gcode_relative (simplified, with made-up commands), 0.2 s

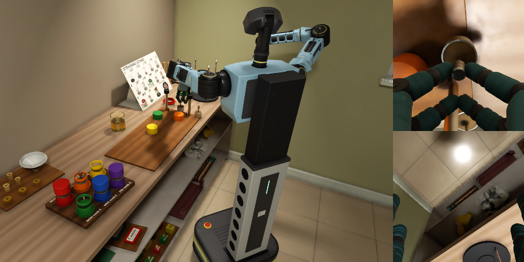R 395 -265 284, 0 0 -100, 0 100 0, 112, tips 19 -66 131, 19 66 131, -19 66 131, -19 -66 131. L 593 114 94, 0 0 -100, 57 -82 0, 8, tips 19 12 130, 19 -12 130, -19 -6 128, -19 6 128. Base. Camera -990 841 927, 76 -40 -51, -43 -90 6

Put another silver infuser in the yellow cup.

T2 G91 G1 X0.3 Y8.3 Z31.8 A0.0 B0.0 C0.0 S0.0
T2 M100 (thumb) 0.0 -2.6 -0.4
T2 M100 (index) 0.0 2.2 -1.0
T2 M100 (middle) 0.0 1.8 -1.2
T2 M100 (ring) 0.0 -1.8 -1.3
